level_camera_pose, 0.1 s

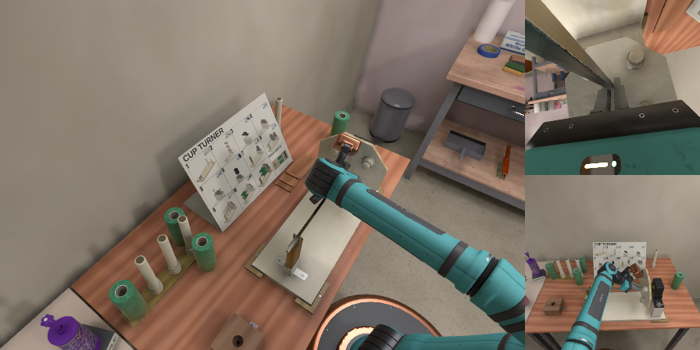R 265 750 660, 44 63 63, -82 0 58, 8. Base. Camera 948, 1 76 65, 100 -2 0
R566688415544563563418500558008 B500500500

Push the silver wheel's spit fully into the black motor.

R567687416545563563419500558000
